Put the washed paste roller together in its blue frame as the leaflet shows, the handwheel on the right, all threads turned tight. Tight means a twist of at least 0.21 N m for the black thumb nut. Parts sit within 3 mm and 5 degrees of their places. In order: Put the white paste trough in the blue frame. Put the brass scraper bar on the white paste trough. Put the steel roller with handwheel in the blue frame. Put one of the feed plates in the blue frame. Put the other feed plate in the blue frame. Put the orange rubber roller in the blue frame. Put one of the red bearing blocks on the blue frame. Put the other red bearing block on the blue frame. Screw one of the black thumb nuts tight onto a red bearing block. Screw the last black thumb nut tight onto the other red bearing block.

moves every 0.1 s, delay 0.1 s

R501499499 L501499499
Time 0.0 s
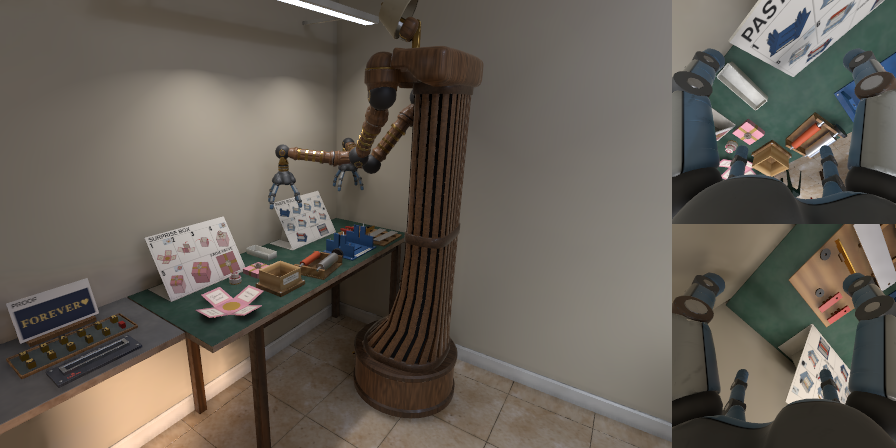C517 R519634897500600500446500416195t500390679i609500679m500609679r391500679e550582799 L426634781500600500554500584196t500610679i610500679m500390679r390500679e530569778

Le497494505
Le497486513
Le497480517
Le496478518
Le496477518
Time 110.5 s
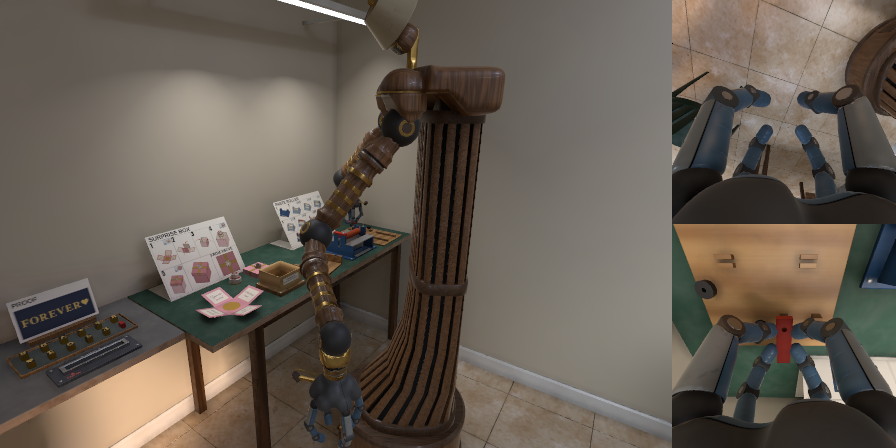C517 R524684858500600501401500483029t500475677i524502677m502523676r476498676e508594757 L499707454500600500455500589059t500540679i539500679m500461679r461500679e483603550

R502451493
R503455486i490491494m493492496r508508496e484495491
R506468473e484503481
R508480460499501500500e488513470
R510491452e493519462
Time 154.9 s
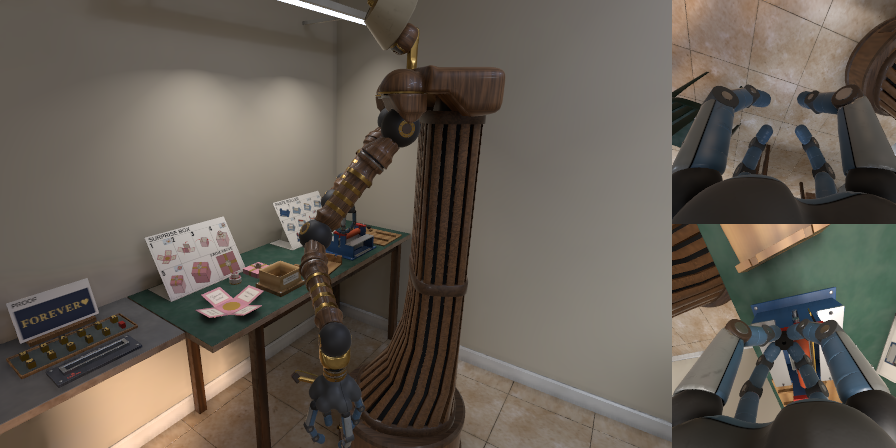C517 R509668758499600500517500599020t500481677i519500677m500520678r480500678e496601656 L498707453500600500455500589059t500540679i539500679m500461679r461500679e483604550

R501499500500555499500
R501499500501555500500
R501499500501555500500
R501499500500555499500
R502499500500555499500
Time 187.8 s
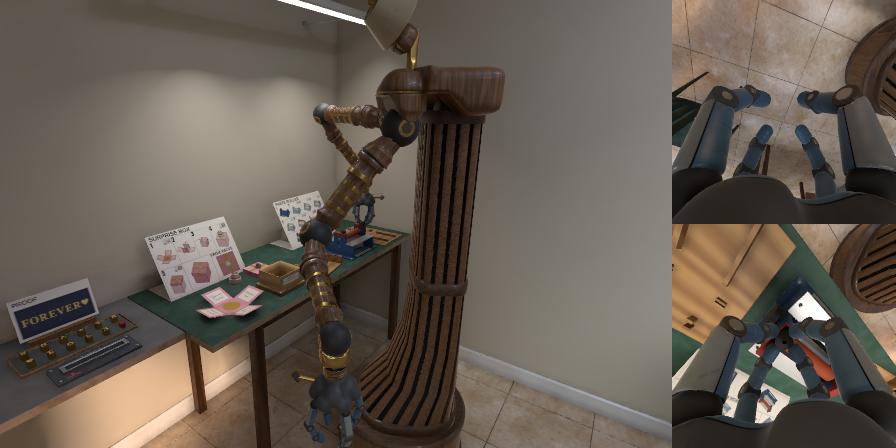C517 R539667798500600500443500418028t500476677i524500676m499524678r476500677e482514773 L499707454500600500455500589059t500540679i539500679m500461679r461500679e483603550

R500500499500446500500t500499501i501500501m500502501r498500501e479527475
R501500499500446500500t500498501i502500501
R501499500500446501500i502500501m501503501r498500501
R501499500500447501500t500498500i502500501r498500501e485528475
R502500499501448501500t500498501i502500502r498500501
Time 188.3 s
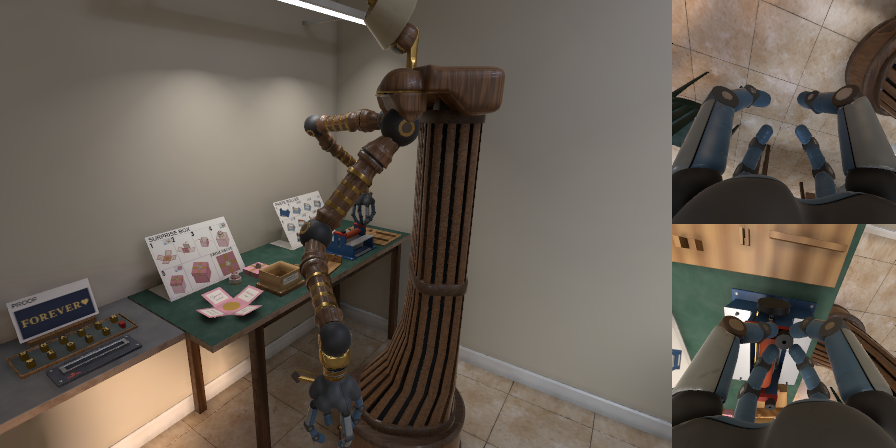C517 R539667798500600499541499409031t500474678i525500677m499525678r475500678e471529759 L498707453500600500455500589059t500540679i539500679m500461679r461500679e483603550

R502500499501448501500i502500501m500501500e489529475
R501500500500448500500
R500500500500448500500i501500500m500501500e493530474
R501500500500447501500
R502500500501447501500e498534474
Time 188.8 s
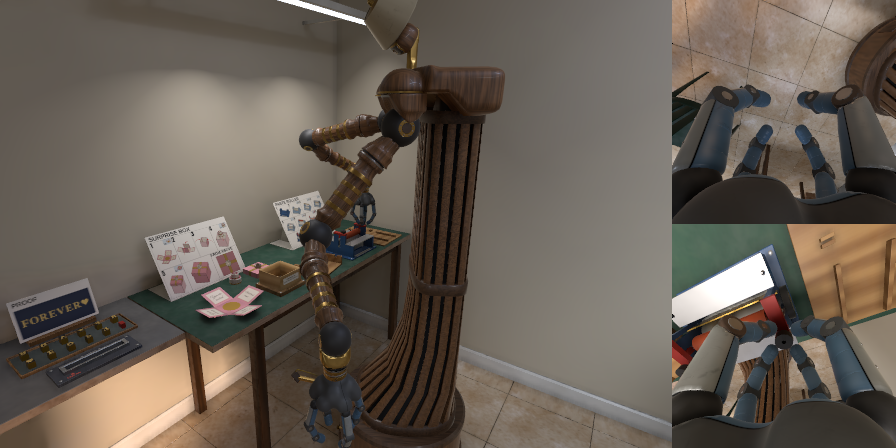C517 R539667798500600500599500486035t500472679i527500679m500527678r473500679e466545746 L498707453500600500455500589059t500540679i539500679m500461679r461500679e483603550

R502501500501447500500
R501500500500446500500e502534473
R501500500500446500500
R501500500500446501500e507535475
R501501500500446501500
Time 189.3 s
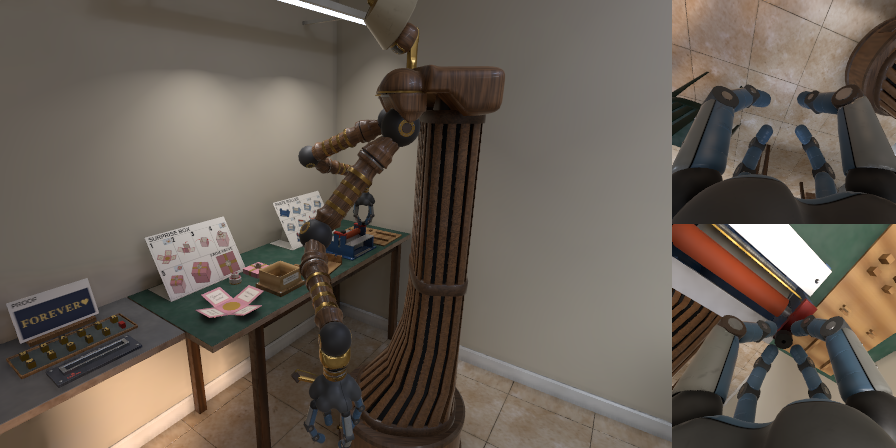C517 R539667798501600500562499579036t500472679i527500679m500528679r473500679e467565731 L498707453500600500455500589059t500540679i539500679m500461679r461500679e483603550

R502500500500446500500e513536475
R501500500500446500500
R501500500500446501500
R502501500500446501500e523536477
R502501500500447501500
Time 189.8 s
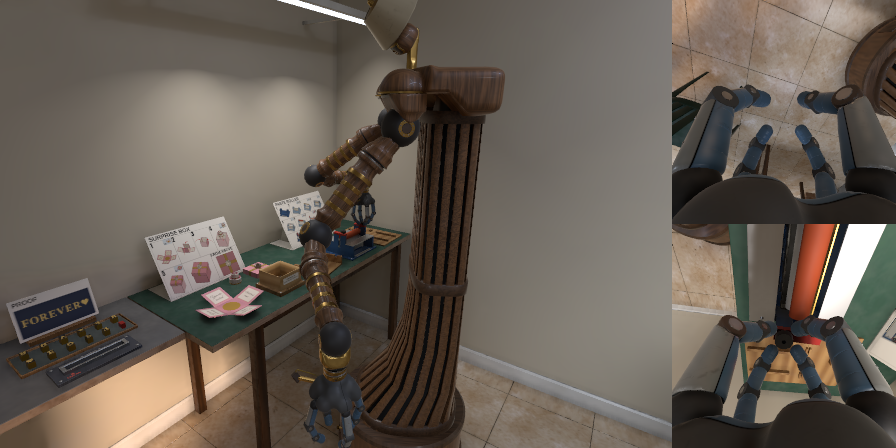C517 R539667798501600500462500593036t500472679i527500679m500528679r473500679e475587717 L498707453500600500455500589059t500540679i539500679m500461679r461500679e483604550

R501501501500447501500e529536479
R501500501500446500500
R501500500500446500500r499500500e537534481
R502500500500446501500t500506500i495500500m500495500r505500500
R502500500500446501500t500512500i489500500m500489500r511500500e543531486
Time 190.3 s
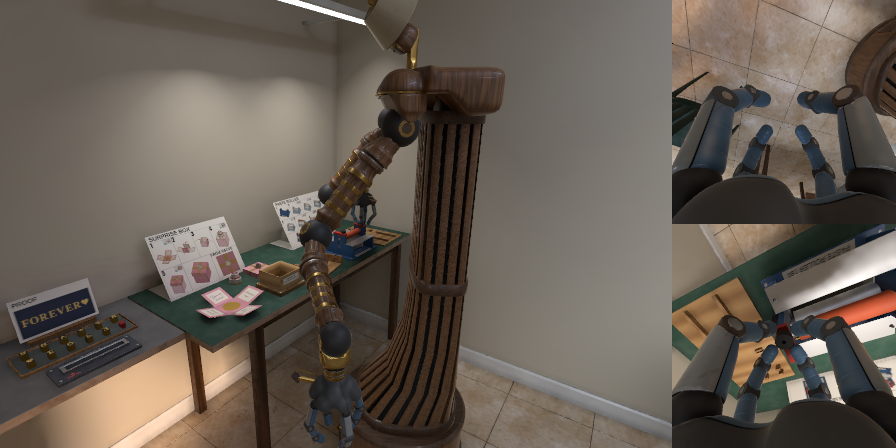C517 R539667798501600500401501514036t500472679i527500679m500528679r473500679e493607705 L498707453500600500455500589059t500540679i539500679m500461679r461500679e483603550

R502500501500471501500t500512500i488500500m500488500r512500500
R501501501500516501500t500503498i496500498m500496498r504500498
R500501501500546501500t500506495i491500494m500489493r511499493e460471513
R500502500500555501500t500512491i483501488m499481487r519498487
R501500500500556500500t500514491i480501488m498479487r521499487e458462519
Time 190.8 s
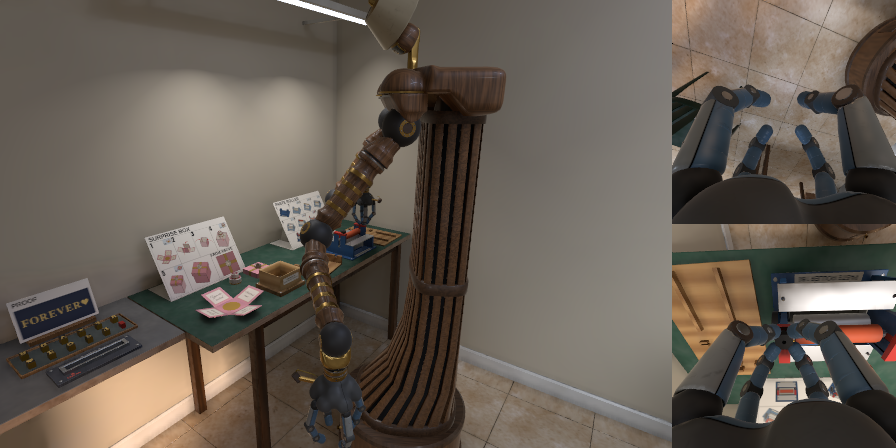C517 R539667798500600500400500499022t500480679i521499679m501522679r479501679e496609704 L499707453500600500455500589059t500540679i539500679m500461679r461500679e483603550

R501499500500556500500t500514492i482502489m498481489
R501499501500556500500e465460522
R501499501499556500500t500513493
R501499501499556499500r519499489e473459524
R501499501500556499500
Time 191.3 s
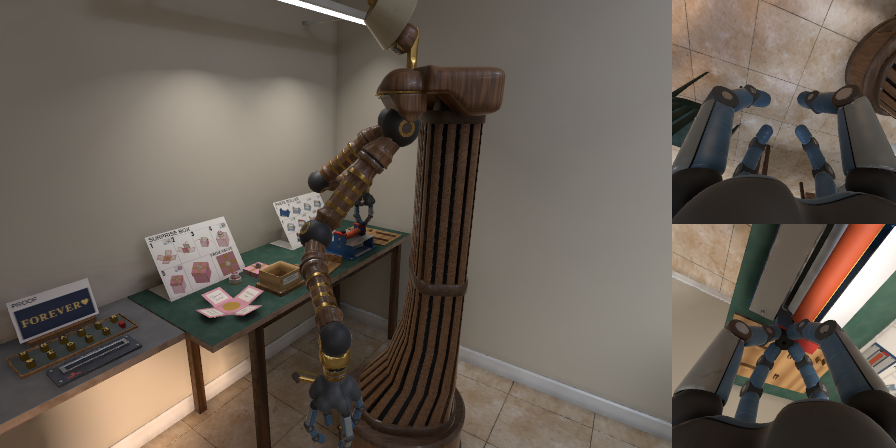C517 R539668798499600500450499586020t500481678i520499678m501520678r480501678e477589716 L499707453500600500455500589059t500540679i539500679m500461679r461500679e483603550

R501499500500555500500e479459524
R501498500500555500500
R502498500500555500500e487460525
R502499500500554500500
R502499500499554500500e493462526
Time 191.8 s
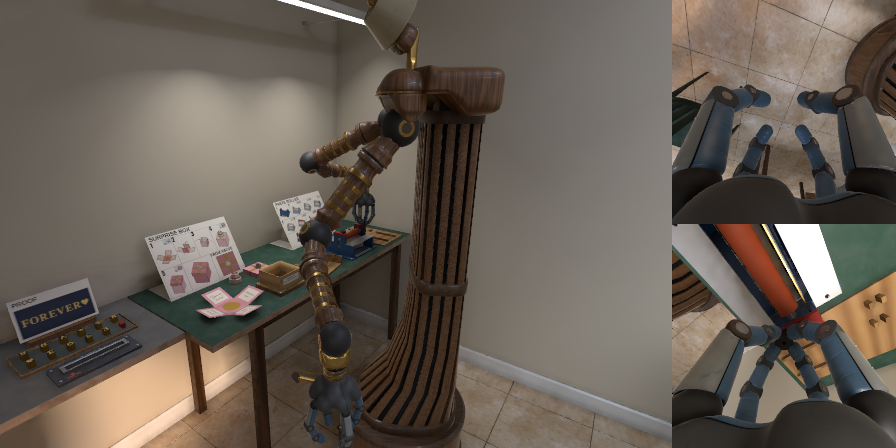C517 R539668798499600501551500586020t500481678i520499678m501520678r480501678e467567730 L498707453500600500455500589059t500540679i539500679m500461679r461500679e483603550

R502498500499554500500
R502498500500554499500e498464524
R501498500500554499500i482503490m497481489r519498489
R501498500500553500500e502466523
R502498500500552500500
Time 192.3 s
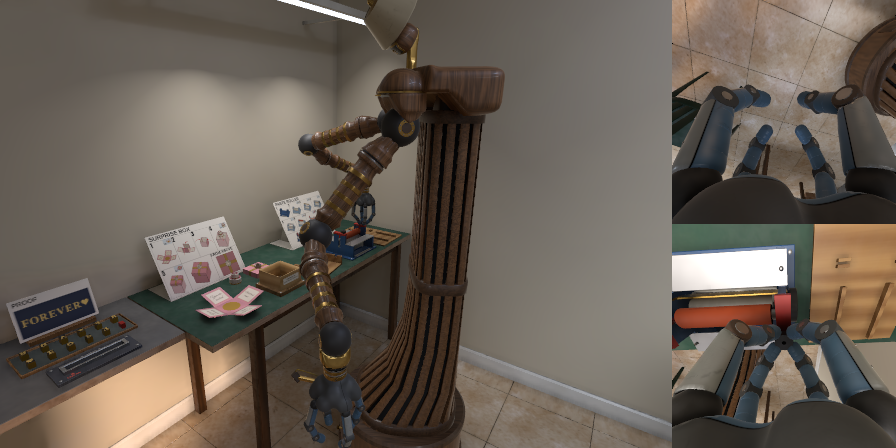C517 R539668798500600500600500499020t500480678i520499678m501520678r480500678e466547745 L498707453500600500455500589059t500540679i539500679m500461679r461500679e483603550

R502498499500552500500e507469523
R501498499500552500500
R501498499499552500500e511468524
R501498499499553500500
R501498499500553500500e516470524
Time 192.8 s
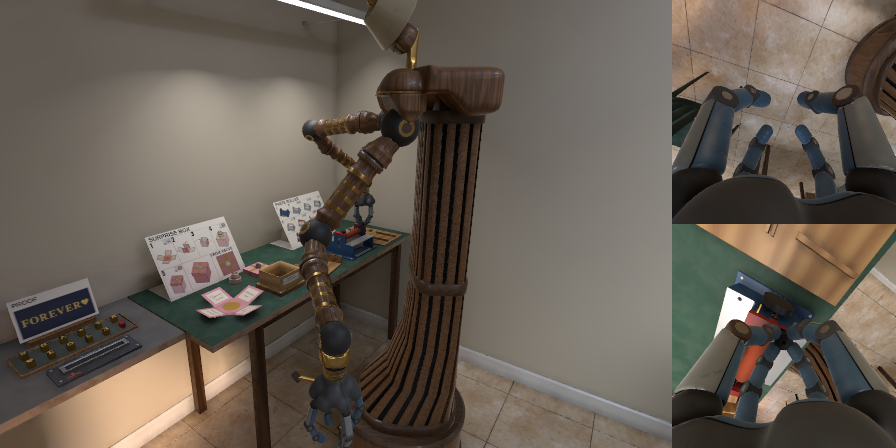C517 R539668798500600500552500415020t500480678i519500677m500520678r480499678e471530759 L498707454500600500455500589059t500540679i539500679m500461679r461500679e483603550

R501498499500554500500
R501498499500554500500t500508496i490501495m499488494r513500494
R501498500499554500500t500501499i498500499m500498499r502500499e520472522
R500498500499545500500t500499500i501500500m500501500r499500500
R500498500500524500500t500498500i501500500m500501500r499500500
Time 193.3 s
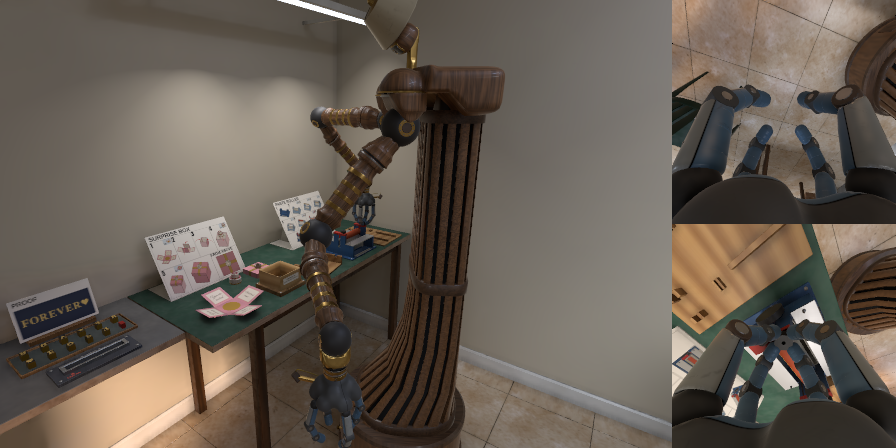C517 R539668798500600500452500412021t500480678i520500678m500521678r479500679e481516772 L499707453500600500455500589059t500540679i539500679m500461679r461500679e483603550

Ri502500499m499501499r498499499
Rt500498499i502500499m499502499r498499499
Rt500495500i505501500m499505500r496500500
Rm500505501r496500501
R502500499500491500500t500496501i504500501m500503501e498503498
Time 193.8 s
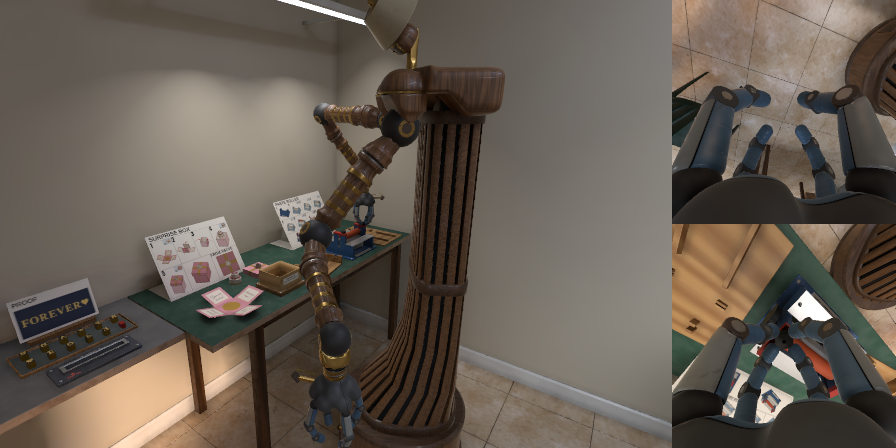C517 R539667798500600500435500424028t500476678i524500678m499524678r476499678e483513774 L498707453500600500455500589059t500540679i539500679m500461679r461500679e483604550

R502500499500470500500
R501500500500453500500r499500500
R500500499500446500500e477525475
R500499499500446500500
R501499499500446500500
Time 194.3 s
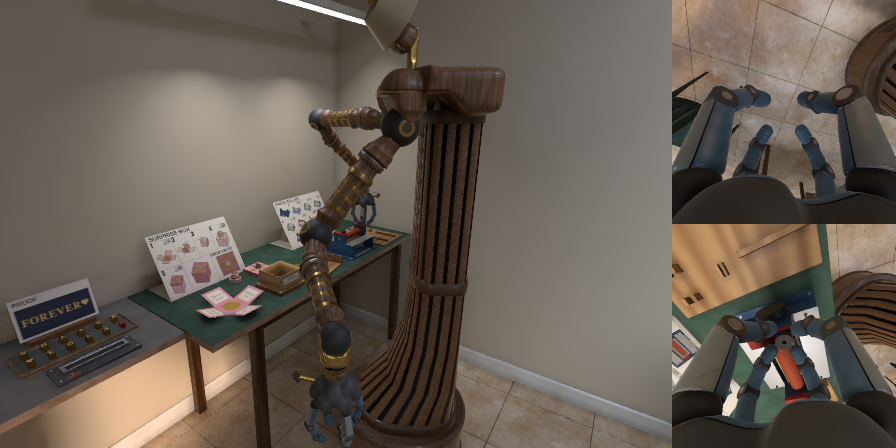C517 R539667798500600500492500400035t500473679i527500678m499527679r473500679e476521767 L499707453500600500455500589059t500540679i539500679m500461679r461500679e483604550

R502500500500446500500e484527475
R502501500500448501500
R502500500501449501500
R502500500501448500500e489530473
R501500500500448500500
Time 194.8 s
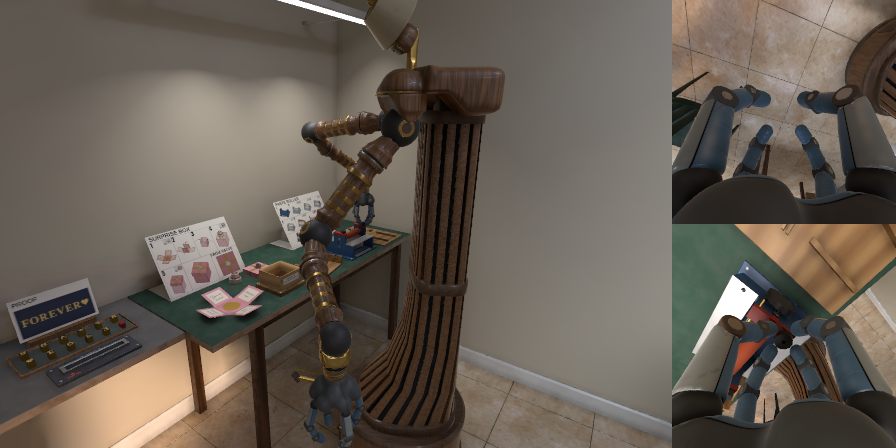C517 R539667798500600500587500450035t500473679i527500678m499527679r473500679e467540750 L499707453500600500455500589059t500540679i539500679m500461679r461500679e483603550

R500500499500448500500
R501500499500447501500e495532473
R502500500500446501500
R502500500500446501500e501534474
R501500500500446500500
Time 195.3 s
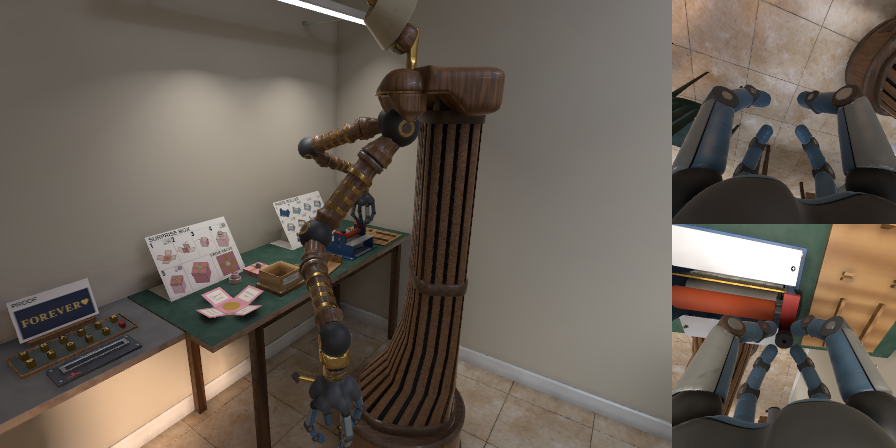C517 R539667798500600500592500539035t500473679i527500678m499527679r473500679e466555738 L498707453500600500455500589059t500540679i539500679m500461679r461500679e483604550

R501500500500446500500e506534474
R501501500500446501500
R501500501500447501500
R502500500500447501500e514536475
R502500500500446501500
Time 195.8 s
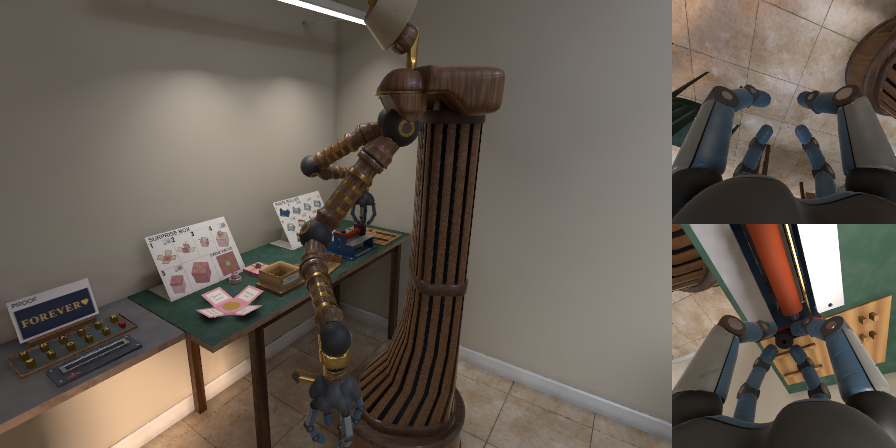C517 R539667798501600500512500599035t500473679i527500678m499527679r473500679e470576724 L498707453500600500455500589059t500540679i539500679m500461679r461500679e483603550

R501501500500446501500e521537476
R501501500500446501500
R501500501500446501500e528536477
R502500501500446500500
R502500500500446501500e534534480
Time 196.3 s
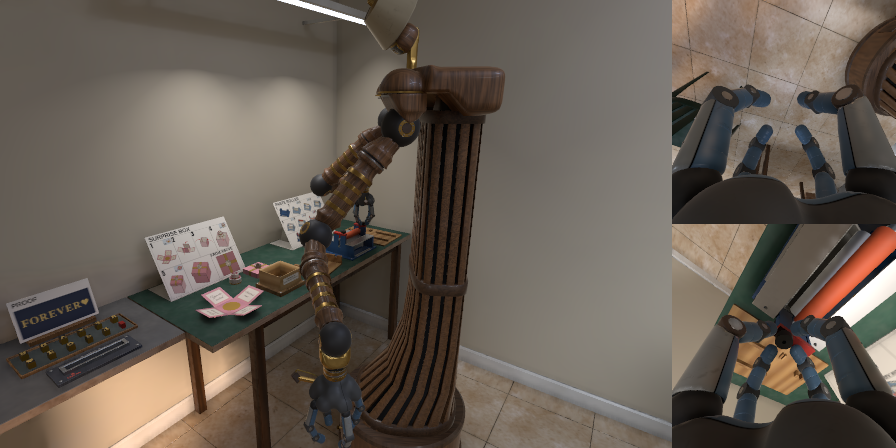C517 R539667798500600500420500560035t500473679i527500678m499527679r473500679e483597711 L498707453500600500455500589059t500540679i539500679m500461679r461500679e483603550

R502500500500446501500t500503500i498500500m501497500r503500500
R501500501500446501500t500509500i492500500m501491500r509500500e541532484
R501501500500457501500t500512500i489500500m500488500r512500500
R502501500500498501500t500506500i494500500m500495500r505500500
R501500501500537501500t500505496i493500495m500492494r509501494e466477511
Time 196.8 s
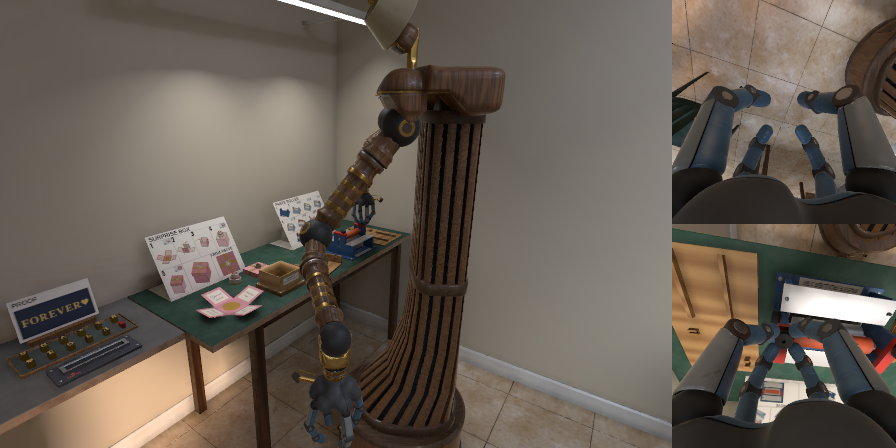C517 R539667798501600500406501467023t500479680i522500679m500522680r478499680e504614702 L499707453500600500455500589059t500540679i539500679m500461679r461500679e483603550

R501501501500553501500t500512491i483500488m500480486r520499486
R501501500500555500500t500518487i475501482m499471480r528499480e457463518
R501499500500556500500t500517489i476502484m498474483r526499483
R501498500500556500500r525498484e464461520
R501498500500555499500i477502486
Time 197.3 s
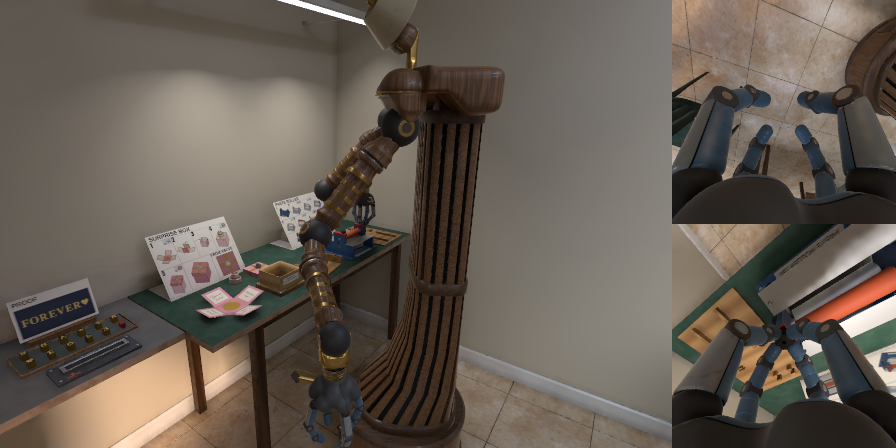C517 R539668798499600500415499552020t500481677i520499677m502520677r480501677e485598710 L498707453500600500455500589059t500540679i539500679m500461679r461500679e483603550

R501498500500555499500m497475484e472459523
R501498500500555500500
R501498500500554500500e479459525
R501498500499554500500
R501498500499554500500i477503486m496474484r524497485
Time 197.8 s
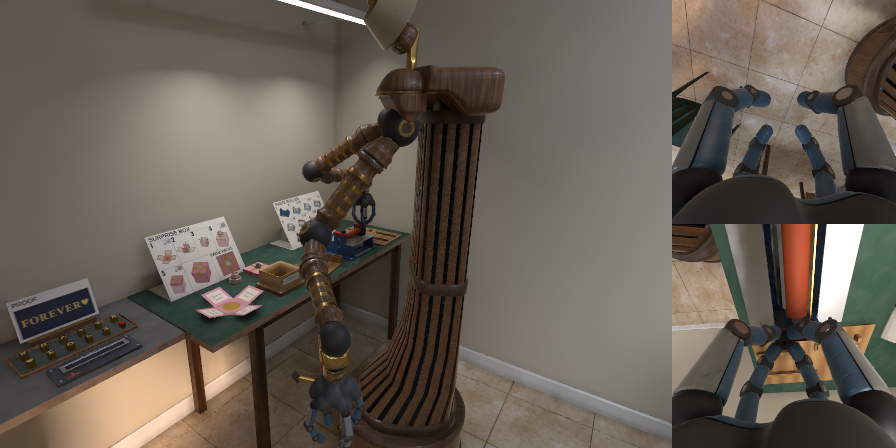C517 R539668798499600501503499600020t500481677i520499677m502520677r481501677e471577723 L498707453500600500455500589059t500540679i539500679m500461679r461500679e483603550

R501498500500554499500e489461524
R501498500500554499500
R501498500500554500500
R502498500500554500500e498463526
R502498500500554500500
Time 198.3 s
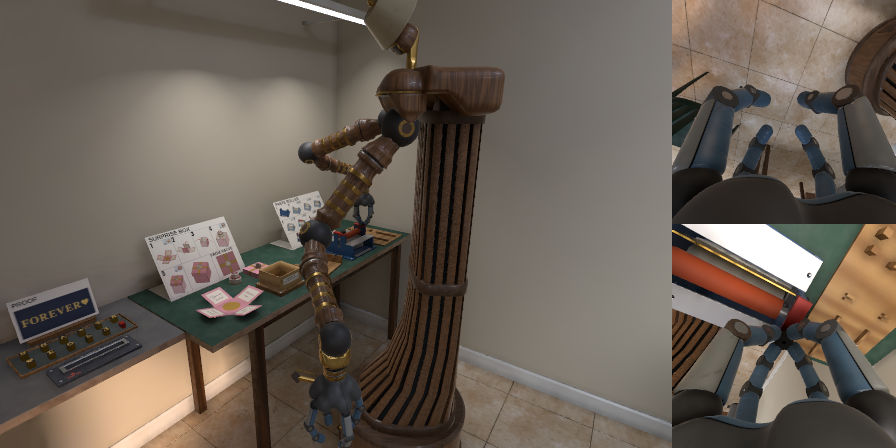C517 R539668798500600500588500548020t500481677i520499677m501520677r480500677e466557737 L498707453500600500455500589059t500540679i539500679m500461679r461500679e483603550

R501498500500554500500
R501498500500553500500e504466524
R501498500500552500500
R501498500500552500500
R501498500500552500500e510469523
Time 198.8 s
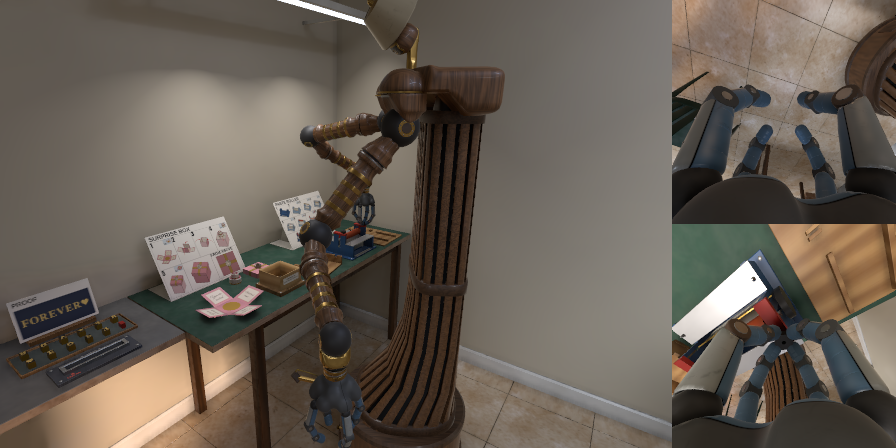C517 R539668798500600500586500449020t500480677i520499677m501520677r480500677e468538752 L498707453500600500455500589059t500540679i539500679m500461679r461500679e483603550

R501498500500552500500i477504486m496475484r525496485
R501498500499553500500e515470524
R502498500499554500500
R502498500500555500500t500515492i479506488m493478487r521494487e518471524
R502498499500555500500t500516490i477507486m492475484r524492485
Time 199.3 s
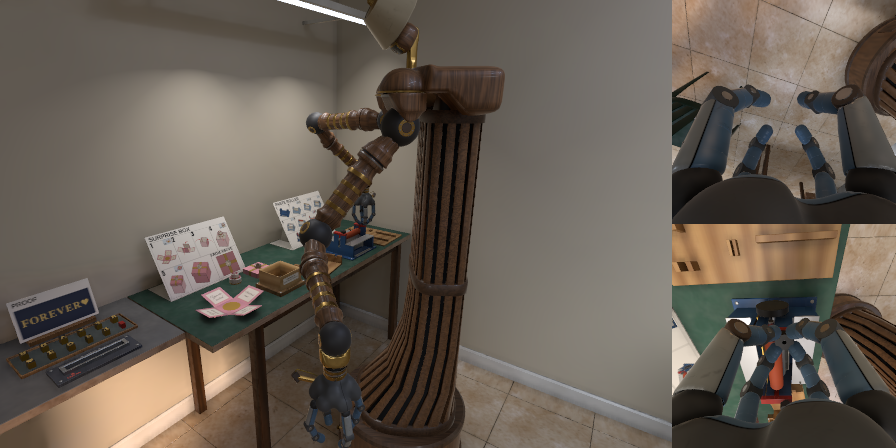C517 R539668798500600500502500400019t500481677i520497677m503520677r481502677e475523766 L498707453500600500455500589059t500540679i539500679m500461679r461500679e483603550

R502498499500552500500i477509485m490475484e523473523
R502498499500534500500i476511485m488475484r523489485
R502497499500513500500i477512485m486475484r523487485
Rt501516490i477514485m484475484r523485485
Rt501517490r523484484
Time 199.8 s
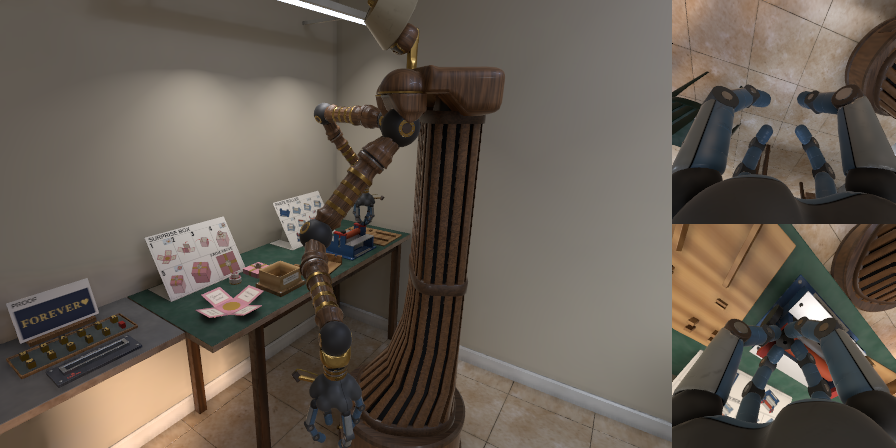C517 R539668798500600501436501423019t500481677i520495677m507520677r482506677e484512775 L499707454500600500455500589059t500540679i539500679m500461679r461500679e483604550

Rt501514492i480509488m489478487r520489488
Rt500505497i493504496m496492496r507496496
Rt500499500i501500500m500501500r499500500
Rt500499500
Rt500498500i502501500m499502500r499499500
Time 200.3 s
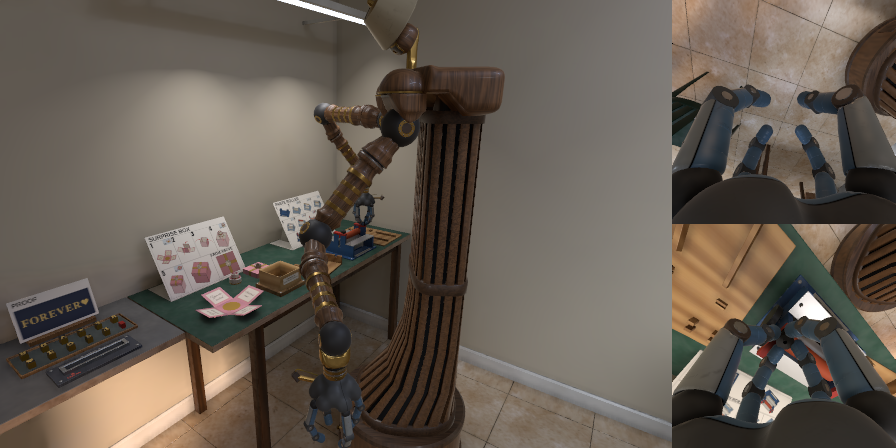C517 R539668798500600500436501423021t500480677i521494677m508521678r481507677e484512775 L498707454500600500455500589059t500540679i539500679m500461679r461500679e483604550

Rt500498500i502501500r499498500
Rt500495499i505501500m499505499r495498499
Rt500495501i506502501m496506501r493495500
Rt500495501i505503501m495505501r492494500
Ri504503501m495503501r495496501
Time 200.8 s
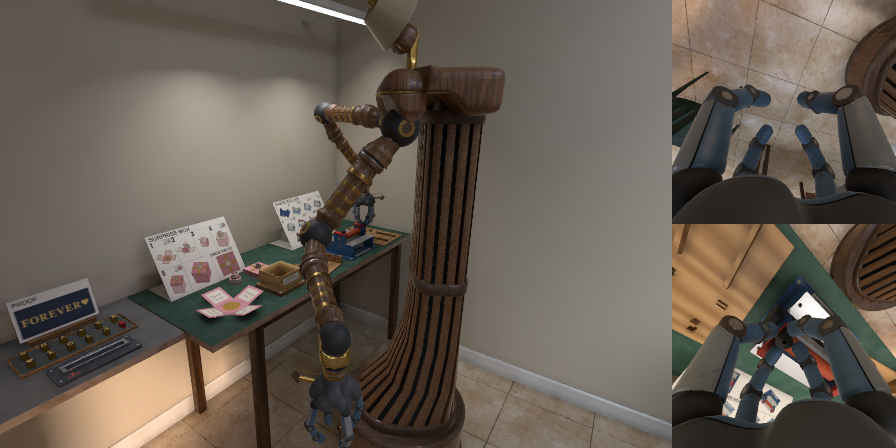C517 R539667798500600500435501424031t500474677i525496677m506525677r475505677e484512775 L498707453500600500455500589059t500540679i539500679m500461679r461500679e483604550

Ri502503501m497502501r498498501
Rt500499500
Rm499501501
hold
hold
R501492499e493498493
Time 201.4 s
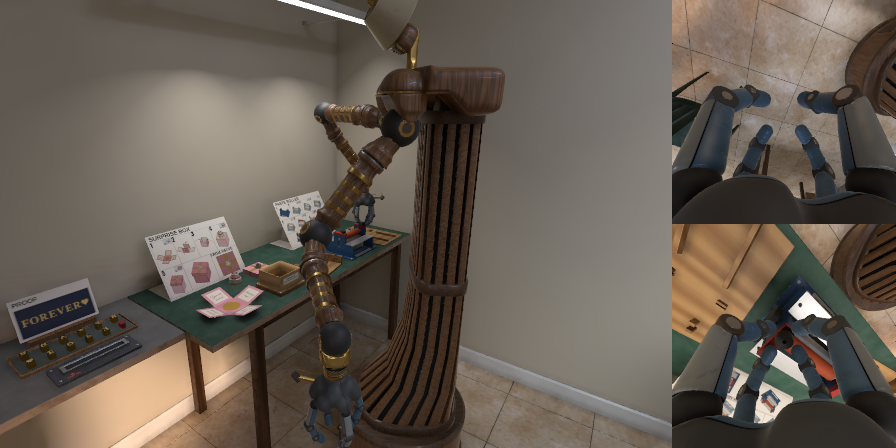C517 R539667798500600500435501424038t500471678i529500679m501529679r471501678e484512775 L499707453500600500455500589059t500540679i539500679m500461679r461500679e483604550

R502484498e485498485
R508478493e481503480
R516475487e479510477
R524474483e483511481
R528475479e495503493
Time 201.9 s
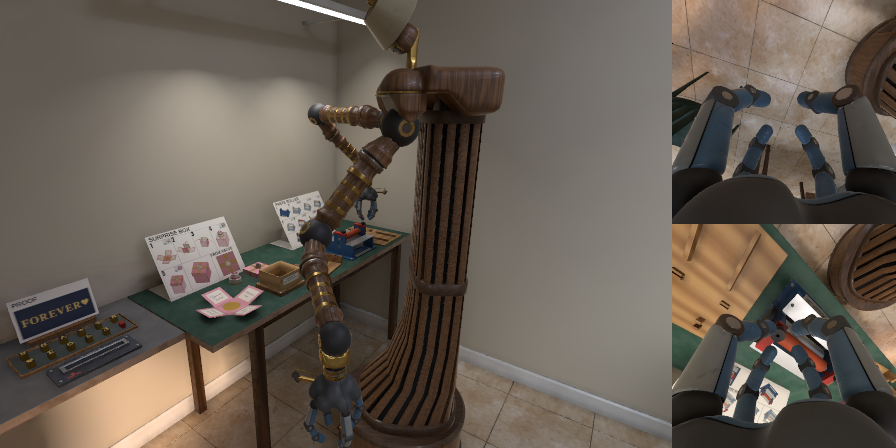C517 R543657794500600501436501424038t500471678i529500679m500529679r471501678e477513767 L498707453500600500455500589059t500540679i539500679m500461679r461500679e483603550

R529477479e503497502
R526480482e504494504
R520485487e504495504
R513490490499501500500e502497502
R507494495
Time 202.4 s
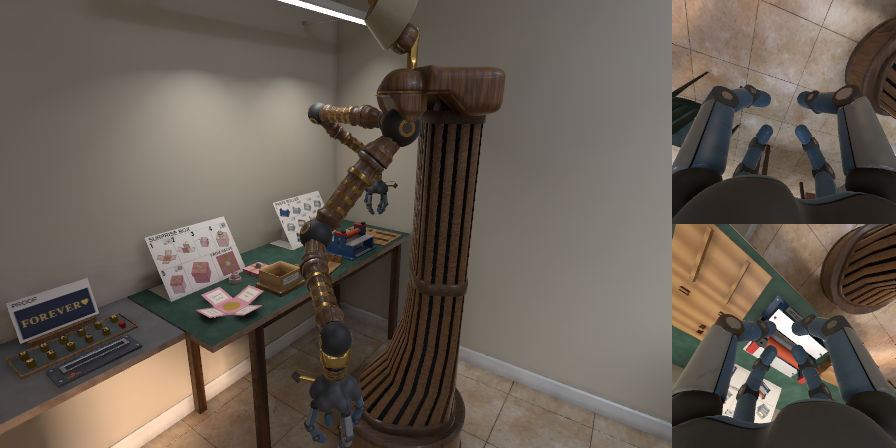C517 R556646785500600501435501424038t500471678i529500679m501529679r471501678e477512767 L499707453500600500455500589059t500540679i539500679m500461679r461500679e483603550

hold
hold
hold
hold
hold
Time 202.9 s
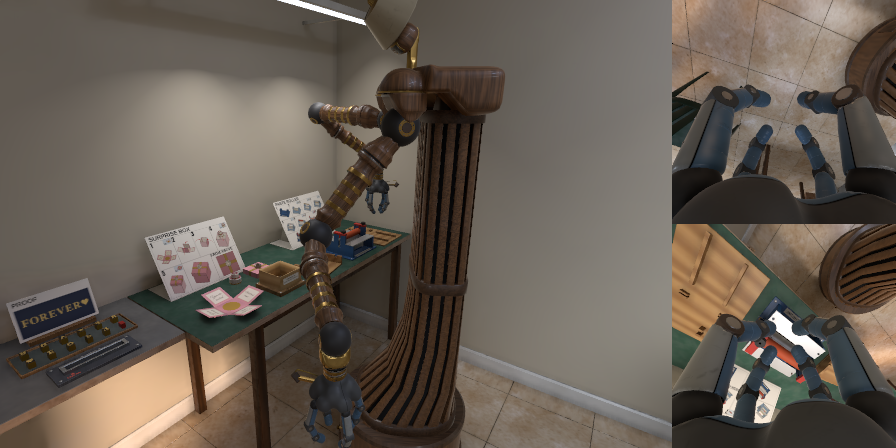C517 R557645784500600500435500424038t500471678i529500679m500529679r471501678e477512767 L498707453500600500455500589059t500540679i539500679m500461679r461500679e483603550

hold
hold
hold
hold
hold
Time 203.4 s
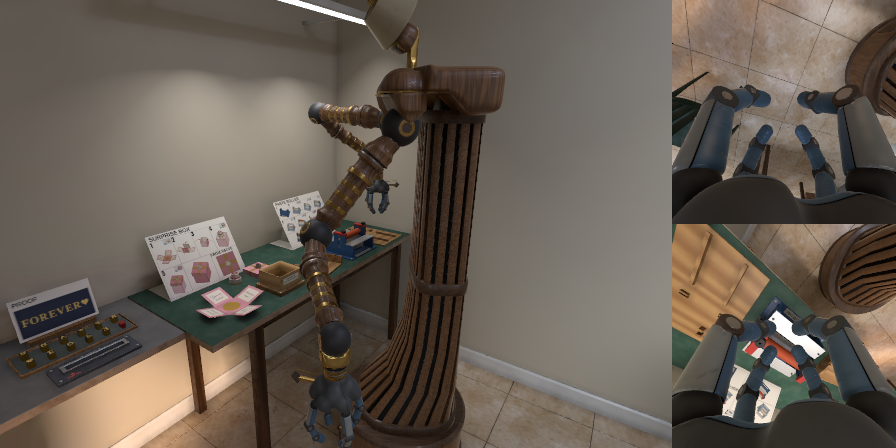C517 R557645784500600500435500424038t500471678i529500679m500529679r471501678e477512767 L499707453500600500455500589059t500540679i539500679m500461679r461500679e483603550

done
